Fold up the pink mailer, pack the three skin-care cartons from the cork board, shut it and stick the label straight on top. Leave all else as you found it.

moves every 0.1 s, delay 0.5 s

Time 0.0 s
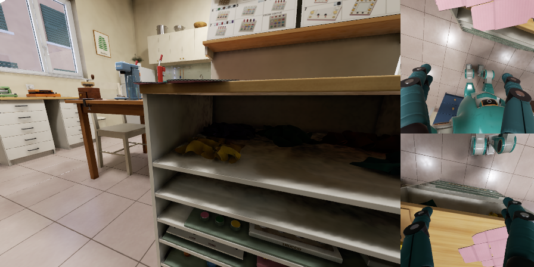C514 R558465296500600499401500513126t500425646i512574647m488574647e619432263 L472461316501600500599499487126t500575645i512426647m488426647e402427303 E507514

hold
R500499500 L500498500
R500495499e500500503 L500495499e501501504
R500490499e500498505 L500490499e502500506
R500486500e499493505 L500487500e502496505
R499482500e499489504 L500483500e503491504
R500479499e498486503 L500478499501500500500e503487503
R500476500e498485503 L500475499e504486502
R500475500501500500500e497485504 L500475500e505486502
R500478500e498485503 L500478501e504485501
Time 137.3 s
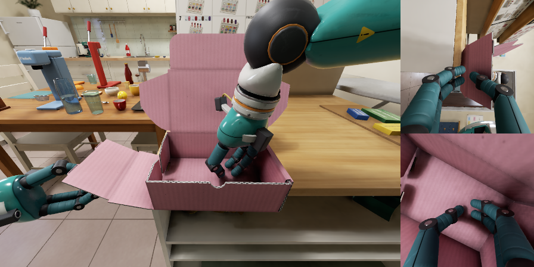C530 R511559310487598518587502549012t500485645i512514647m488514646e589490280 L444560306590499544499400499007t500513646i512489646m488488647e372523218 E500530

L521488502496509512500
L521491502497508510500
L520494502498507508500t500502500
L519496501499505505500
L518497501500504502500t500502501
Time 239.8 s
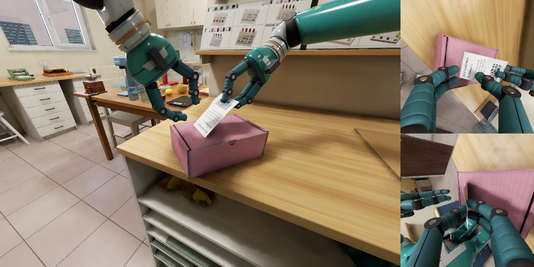C528 R515530344431564467558576527000t500492645i512506646m488506645e588484297 L491529334548582532568442545029t500524646i512477647m488477647e414450268 E487528

L506510503
L502512501
L500514500
L500514500
L500512500
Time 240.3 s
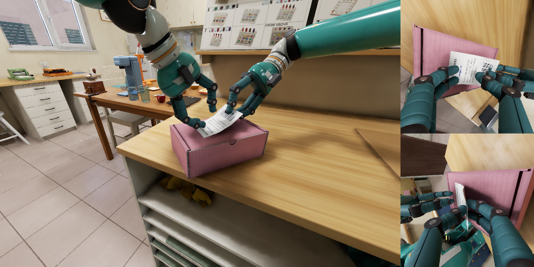C528 R517537346431564467558577527000t500492645i512506646m488506645e586487297 L501536338548582532568443546029t500524646i512477647m488477647e424457273 E487528

Rt500505498i500496499m500495498 L500510500i500494502m500495502
Rt500502499i500499499m500498499 Li500491503m500493503
Rt500499500i500501500m500501500 Li500489504m500491504
Rt500498500i500502500m500502500 Li500487504m500489504
Rt500497500i500503500m500504500 Li500486504m500488504
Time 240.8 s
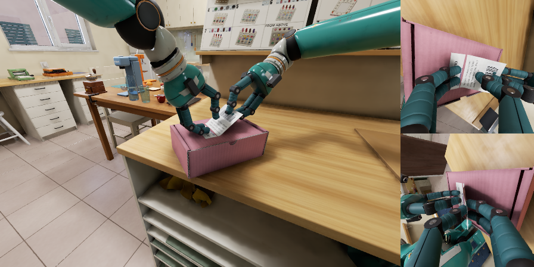C528 R518537345431565468558576528000t500492645i512506646m488506645e586487297 L503541339548582532568442545026t500524646i512481645m488480646e426461274 E487528

Rt500495500i500504500m500505500 Li500484504m500487504
Rt500493500i500509500m500510501 Li500483505m500486504
Ri500510499m500511501 Li500482505m500485504
Ri500506500m500510501 Li500482505m500484504
Ri500501500m500508501 Li500481504m500484504
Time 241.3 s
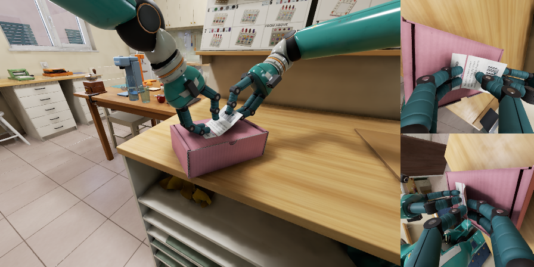C528 R518537346431565467558576527000t500491645i512507647m488506645e586488297 L502541339548582532568442545023t500524646i512484644m488483645e426461274 E487528

Li500480504m500484504
R502499502m500503501 Lm500483503
R504499503m500499501 Li500479504m500483503
R505498504i500498499m500496500 Li500479503m500483503
R507498505i500498499m500495499 Li500479503m500483503
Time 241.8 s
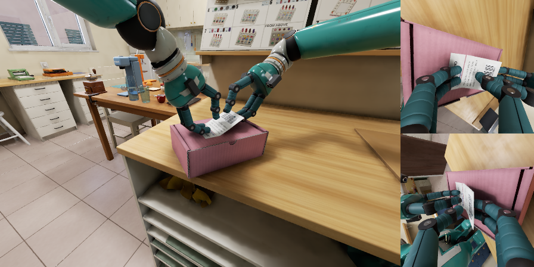C528 R518537345431565467558576527016t500484645i512517646m488517646e586488297 L503541340548581533568442545025t500524646i512482646m488481646e426461274 E487528

R509497506 Li500478503m500482503
R510497506
R512496507i500498498 Li500478503
R513497508m500499500 Lm500483502
R515497509 Li500479503
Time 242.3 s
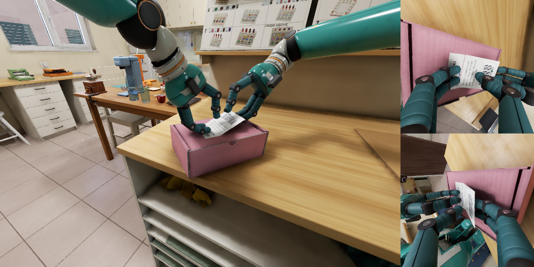C528 R518537346431564467558577527018t500483645i512517647m488520647e586488297 L503540340548581533568442545027t500524646i512480646m488479646e427460274 E487528

R515497509i500498497m500499500
R513497507 Li500479503
Li500478503
R501500501500500500500i500501500
Ri500502501 Li500478503m500484503
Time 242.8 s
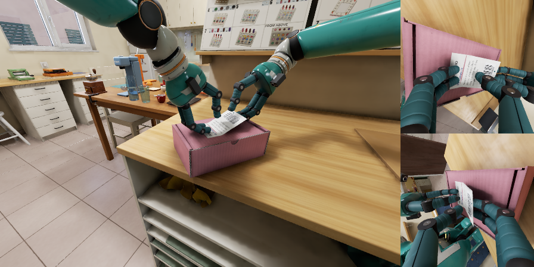C528 R521537347431564467558577528016t500483645i512516648m488517647e586487297 L503540340548581533567441545029t500524646i512478646m488478647e427460274 E487528

Ri500502502
hold
R499500502
Lm500485503
R499501502
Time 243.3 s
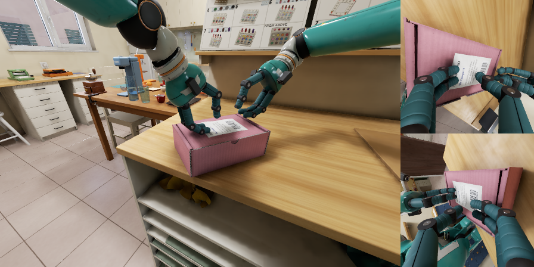C528 R525536349431564468558577528015t500483645i512514645m488516647e586487297 L503540340548581533568441545029t500524646i512478646m488477646e426460274 E487528

hold
hold
hold
R511492504501504496500t500491500i500508500m500508500 Lm500486503
R525483506501509492500t500483500i500517500m500517500 L495512497
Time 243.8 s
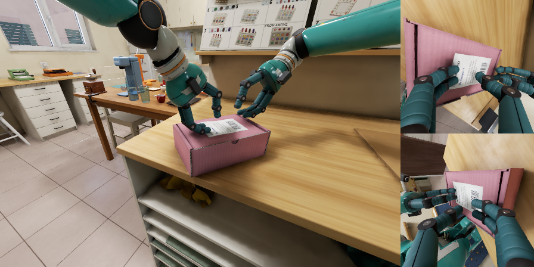C528 R525536349431564467558577528016t500483645i512516647m488516647e585487297 L504540340548581533568441545030t500524646i512477647m488476647e427460274 E487528

R536477503502513490500t500484500 L497504499
R540477497503514490500 L501495501498501501500
R543476492503516490500e548468472 L509490505m500489502
R542477489503516491500 L519491508i500486501m500494501
R534483489502513493500 L524498510i500494500m500502500
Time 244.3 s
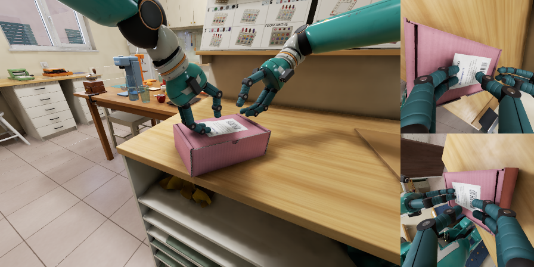C528 R528534350432567471562574526022t500480645i512519647m488519647e587486297 L504540340548581533568441545030t500524646i512477647m488476647e427460274 E487528

R525490491501509495500 L523508509i500499500m500508499
R513496496501505497500 L514516506i500503500m500511498
L504518502i500505500m500512498
L500516500i500503500m500510498
L500511500i500500501m500507498
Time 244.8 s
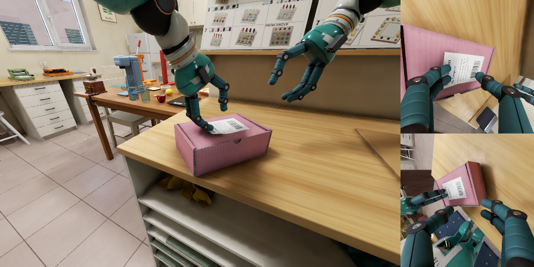C528 R548522348439579491578561511050t500466645i512533647m488533647e611470284 L508536342548582531569443545045t500524646i512462649m488461650e431460275 E487528

L501502500i500497502m500504499
L503494501500500499500
R500500500 L511488504
L518487508
L523497509m500504498
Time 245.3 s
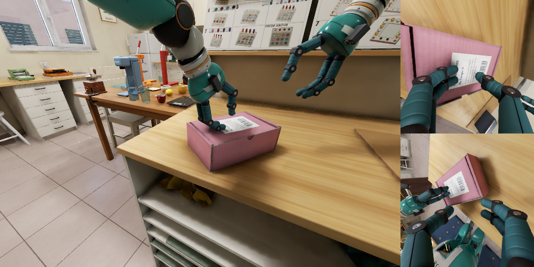C528 R555519346443582498582557505050t500466645i512533647m488533647e617466279 L514540345548582532569443545031t500524646i512476646m488476647e438466276 E487528

L522508509
L513515506
L504517502
L500512500i500497501
Lm500503499
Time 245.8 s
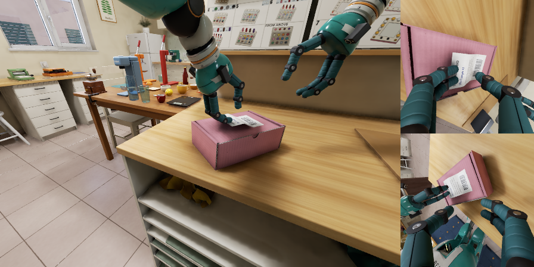C528 R555519345443582497582557505050t500466645i512533647m488533647e617466278 L519536347548582532568442545030t500524646i512476647m488476647e441465276 E487528

Li500493502
hold
Li500491502m500500501
hold
Li500490503m500499501
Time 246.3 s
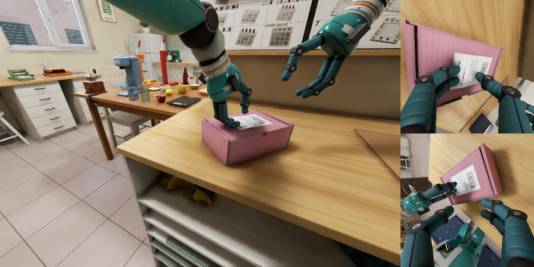C528 R555519345443582497582557505050t500466645i512533647m488533647e617466278 L524541349548582532568442545027t500524646i512480646m488479646e449471277 E487528

Li500489503
R501500501 Li500488503m500498501
R502500501 Lm500498501
Li500487503m500497501
hold
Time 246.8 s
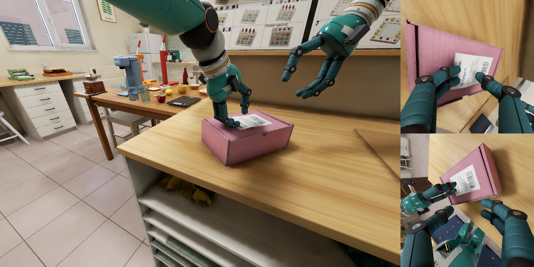C528 R555520345443582497582557505050t500466645i512533647m488533647e617466278 L524541349548582532568443545026t500524646i512480646m488480646e449471277 E487528

Li500486502m500497501
Lm500497501
R498501505498504498500t500491500i500508500m500508500
R493502514494512494500t500483500i500517500m500517500 L500507499i500486503m500497502
R488503522492520490500t500476500i500524500m500524500
R484503527491527487500t500476500i500524500m500524500 Li500486503m500497502
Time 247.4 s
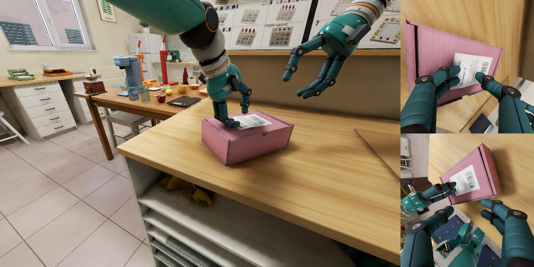C528 R555520345443582497582557505050t500466645i512533647m488533647e617466278 L524540349548582532568442545027t500524646i512480646m488479646e449471277 E487528

R483503529491530486500t500483500i500516499 Li500485503
R483502530492531486500 Li500485502m500496501
R483503530494532487500
R482503529497533488500 Li500485502
R480506525498533488500t500501500 Li500484502
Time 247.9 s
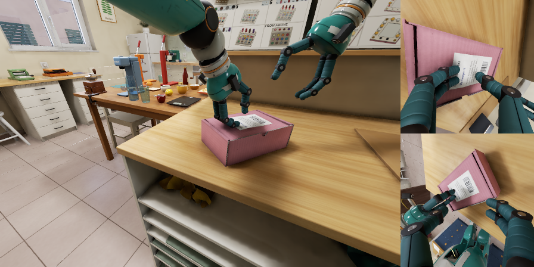C528 R553520350449586500586550487078t500452646i512547647m488547647e612466283 L524540349548582532568442545028t500524646i512479646m488478646e449471277 E487528

R477511519500533489500e461494515
R477517510501528491500 Lm500496502
R480522501501518495500
R486525497501509498500
R493522497 Li500483503
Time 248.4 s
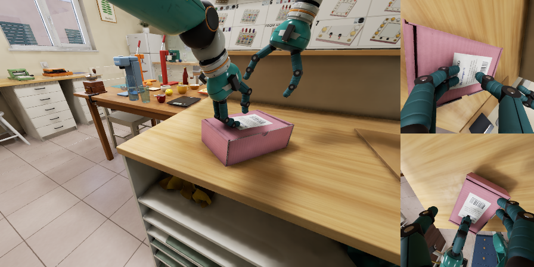C528 R545522364472596508575527439110t500435646i512562647m488563647e593463295 L524540349548582532568442545029t500524646i512478646m488478646e449471277 E487528

R499514499500501500500
R500507500
R500502501500500500500 Li500483502
hold
hold
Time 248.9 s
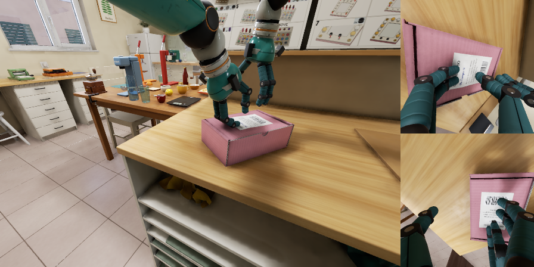C528 R534532370492599515542517411110t500436646i512563646m488563647e579463300 L524540349548582532568442544029t500524646i512478646m488477646e449471277 E487528

hold
R500504500
R500510500
R500514501
R500515501
R500511501 L499506499i500483502
L499503499
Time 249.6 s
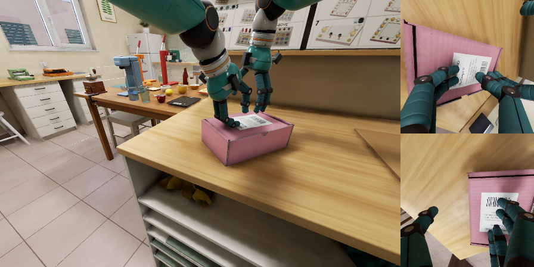C528 R533536370493598516541517410110t500436646i512563646m488563647e579465300 L524540349548582532568442544029t500524646i512477647m488477647e449471277 E487528

L498501498
L497501498m500498501
Rm500499500 L495502497
L494503497
L493503497i500488502m500500499
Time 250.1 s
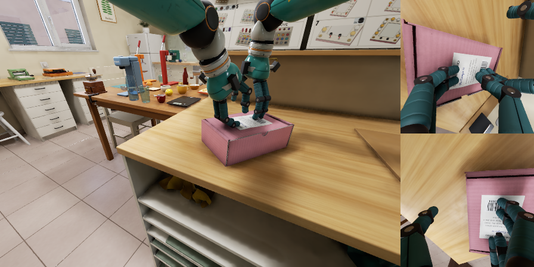C528 R533541370493599516541517410110t500436646i512563646m488563647e578468300 L524540349548582532568442544030t500524646i512477647m488477647e449471277 E487528

L492503497i500489502m500500499
L491503497i500490502
Rm500498501 L492503497i500491502m500501500
L491503497i500492502m500501500
L491502497
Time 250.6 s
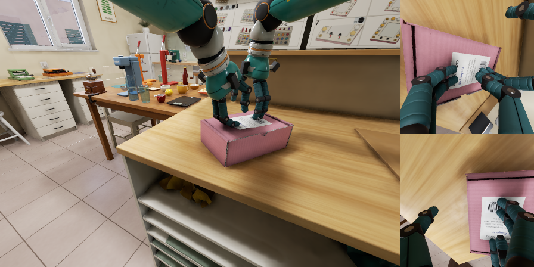C528 R533541370493599515541517410110t500436646i512563646m488564646e578468300 L523539348549581532568442544032t500524646i512473647m488475648e447470277 E487528

L491502496i500493501
L490501496i500494501
L490500496i500495501
L490497496i500496501
Rm500497501 L493497497i500497501
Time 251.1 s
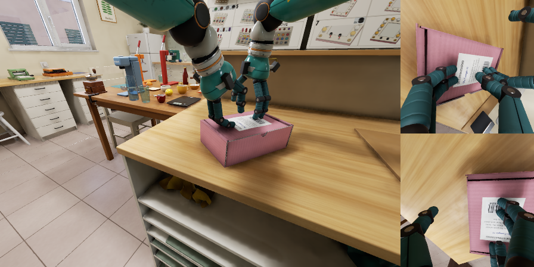C528 R533541370493599515541517410110t500436646i512563646m488564646e578468300 L520539347548581532568442545032t500524646i512473647m488476647e443468277 E487528

L496498499i500502500
Li500506499
Li500507498
hold
Li500503499
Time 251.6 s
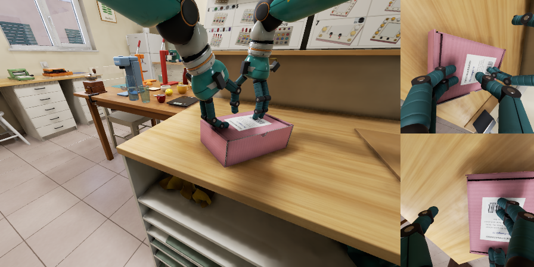C528 R533541370493599515541517410110t500436646i512563646m488564646e578468300 L515538345548582532568442545033t500524646i512470648m488476647e438465276 E487528

Rm500496501
L501502501
hold
L500501500
hold
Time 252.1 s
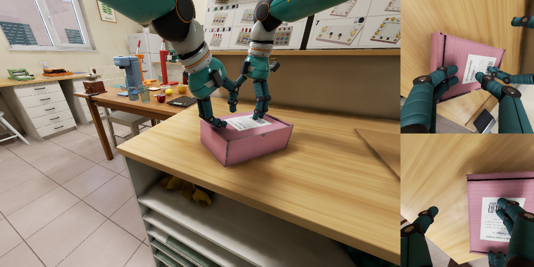C528 R533541370493599515541517410110t500436646i512563646m488564646e578468300 L514538344548582532568442545030t500524646i512476647m488476647e437464276 E487528

Rm500496501
R500502500 L498499499t500504500i500497500m500497500
R500496500 L490488495t500512500i500488500m500489500
R498489499m500496501 L479476488t500515500i500486500m500486500e476471493
R491486496m500499500 L469471477i500488500
R483490492m500502500 L464475465
R479500490m500503499 L462480458
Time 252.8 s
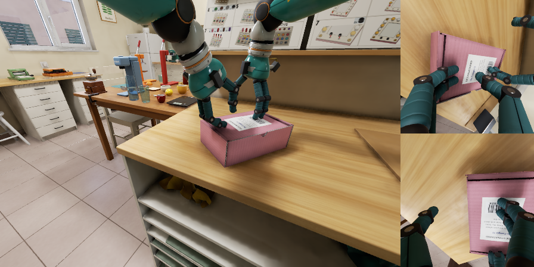C528 R533541370493599515541517410110t500436646i512563646m488564646e578468300 L514538345548582532568442545030t500524646i512477647m488476647e437465276 E487528

R481508491 L464482457
R489513495 L471487464
R496514498 L479491474
R500510500 L490496486
R500503501 L497499495
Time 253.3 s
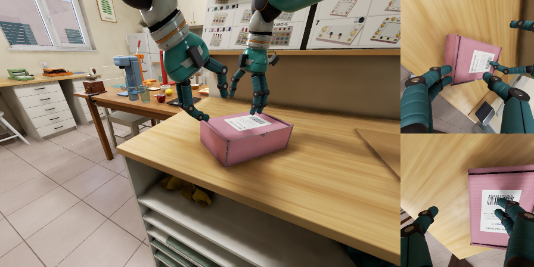C528 R531537368493598516541517410108t500436646i512563646m488560647e578465300 L504528337548582532568442545057t500538646i512464647m488464647e423449271 E487528

R500496501 L500501500
R499489500
R493485497
R486490493
R482500492
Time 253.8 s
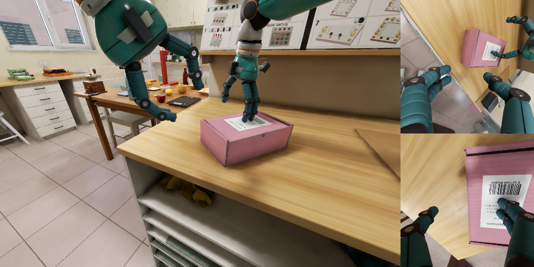C528 R524541365493599516541517410110t500436646i512563646m488563646e576467301 L489520319548581532568442545059t500539646i512462647m488462647e409436260 E487528

R483508493
R490513496
R497514498
R500509500
R500503500
